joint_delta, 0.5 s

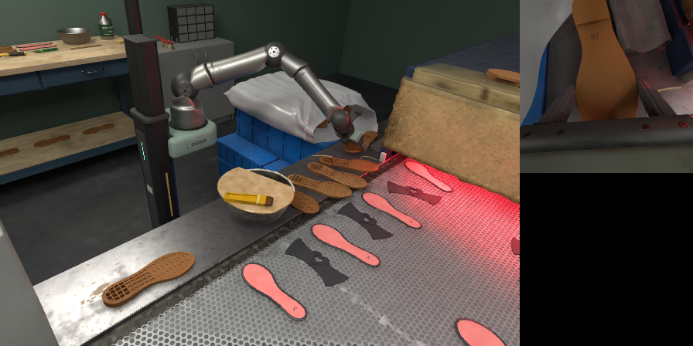R joints 34 66 -32 74 95 52 70, 575 -509 34, 69 -3 -73, -4 -100 0, 85. Torso joints 484. Base. Camera -686 -1212 733, 59 61 -53, 73 -68 3

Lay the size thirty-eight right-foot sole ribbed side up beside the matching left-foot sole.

R484437467533464530535494 T501 B500500500
